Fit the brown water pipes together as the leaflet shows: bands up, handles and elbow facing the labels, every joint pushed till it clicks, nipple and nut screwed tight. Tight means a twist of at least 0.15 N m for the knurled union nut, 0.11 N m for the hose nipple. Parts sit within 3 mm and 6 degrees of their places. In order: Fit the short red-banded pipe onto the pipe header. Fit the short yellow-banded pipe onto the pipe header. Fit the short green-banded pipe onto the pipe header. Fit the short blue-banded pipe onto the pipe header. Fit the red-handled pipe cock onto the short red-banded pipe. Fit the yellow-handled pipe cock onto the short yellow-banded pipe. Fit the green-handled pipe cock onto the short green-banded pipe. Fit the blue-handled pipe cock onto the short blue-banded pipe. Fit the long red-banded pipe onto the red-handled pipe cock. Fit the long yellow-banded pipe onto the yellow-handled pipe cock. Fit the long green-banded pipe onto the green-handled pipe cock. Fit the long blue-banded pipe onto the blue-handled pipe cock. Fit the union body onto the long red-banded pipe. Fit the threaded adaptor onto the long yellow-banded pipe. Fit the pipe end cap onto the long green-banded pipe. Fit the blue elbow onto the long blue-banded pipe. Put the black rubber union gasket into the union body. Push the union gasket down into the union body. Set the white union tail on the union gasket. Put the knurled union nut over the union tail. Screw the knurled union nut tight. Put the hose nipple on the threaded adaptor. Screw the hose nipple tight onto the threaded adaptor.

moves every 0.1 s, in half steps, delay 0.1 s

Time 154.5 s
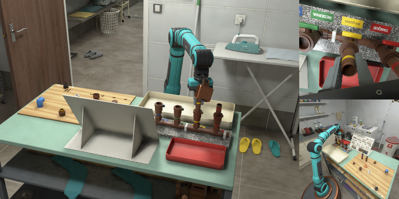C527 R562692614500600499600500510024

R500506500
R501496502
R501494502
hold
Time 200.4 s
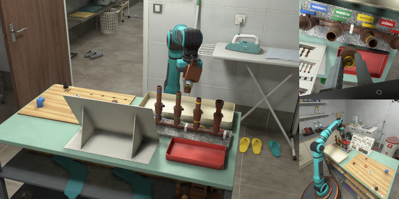C527 R553669613499600500599501510021

R573528505
R539522505
hold
hold
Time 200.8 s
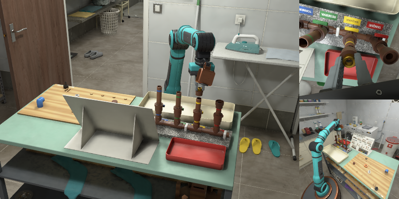C527 R562673614500600500599500510021

hold
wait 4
R498496505
hold
hold
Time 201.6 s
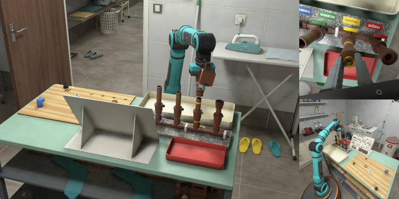C527 R562673614500600500599500510021

R498510505
R496524505
R497534506
R498534505
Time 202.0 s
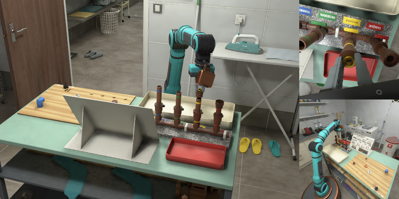C527 R562676614500600500599500510021

R500534504
R500532504
R499532503
R499528503
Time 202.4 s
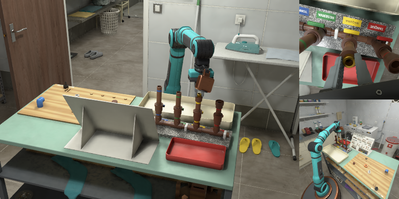C527 R562681614500600500599500510021

R499526503
R499524503
R498508501
R498496501
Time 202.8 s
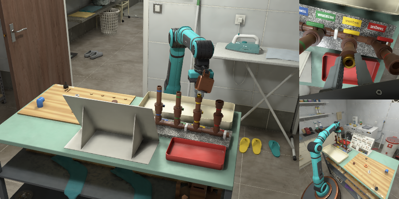C527 R562682614500600499599500510021

R499492503
hold
hold
hold
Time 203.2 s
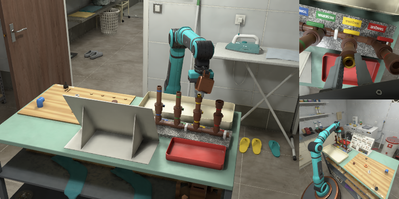C527 R562682614500600500599500510021

hold
R500496504
hold
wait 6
R499496503500500500513
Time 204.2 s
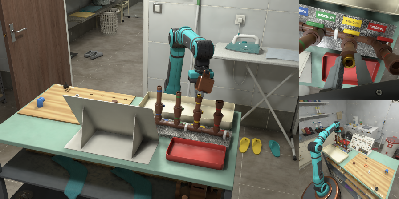C527 R562682614500600500599500510021

hold
hold
R501498502
hold
R500486504
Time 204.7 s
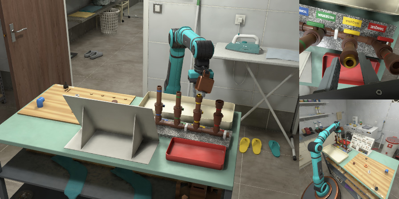C527 R562682614500600500599500510034

R498466505
R483450520
R461446543500500500504
R435458570
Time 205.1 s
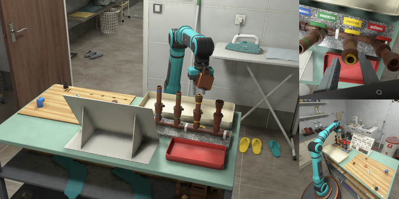C527 R560676616500600500599500510038

R417478591500500500506
R406500601
R401512604498500501505
R399520605
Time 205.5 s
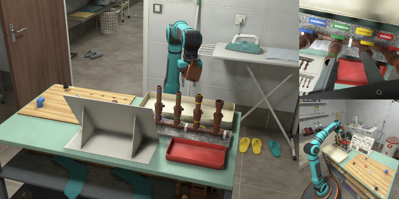C527 R546675630500600500599500510049

R398522603501500502503
R397526601501500502500
R395528598
R394530596
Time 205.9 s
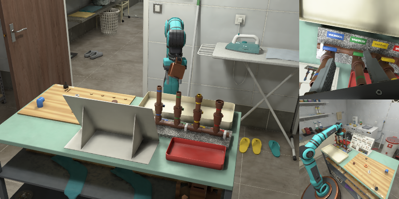C527 R530679646500600500599500510052

R394532596
R393536594
R393538592
R391540589
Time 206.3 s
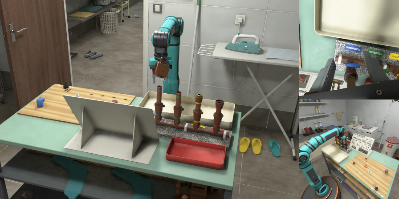C527 R513685661500600500599500510052

R392544586
R390548583
R390552578
R389556572
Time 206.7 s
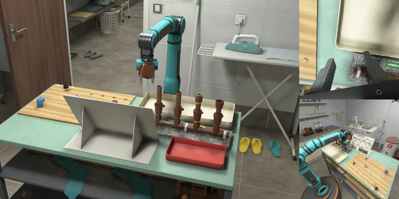C527 R495693673500600500599500510052

R388562566
R387568559
R386572555
R386574550
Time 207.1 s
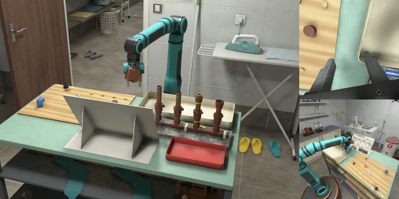C527 R477703683501600500599500510052

R387578548
R394580544
R401582540
R422574532
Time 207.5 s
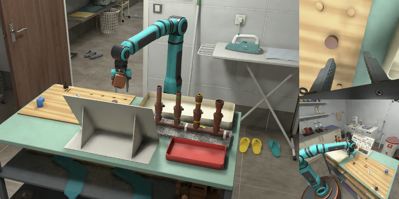C527 R460716690501600500599500510052

R444562522
R470544511
hold
R496508502
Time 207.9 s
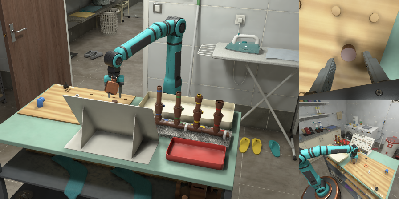C527 R453725693500600500599500510052

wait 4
R502498499
hold
hold
hold
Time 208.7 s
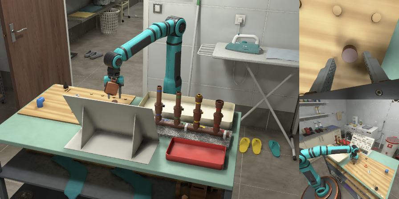C527 R453725693500600500599500510052

R501500502
R502516499
R504532498
R504546498
R502548499
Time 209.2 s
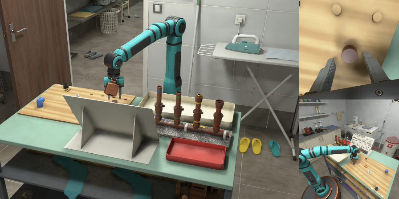C527 R453728692500600500599500510052

R501536502
hold
R501506502
R503498501500500500460
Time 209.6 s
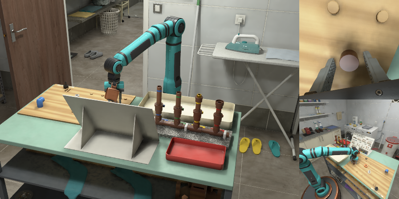C527 R453734692500600500599500510052

R502498499500500500460
R501498502500500500460
R501498502500500500490
R501494502500500500490
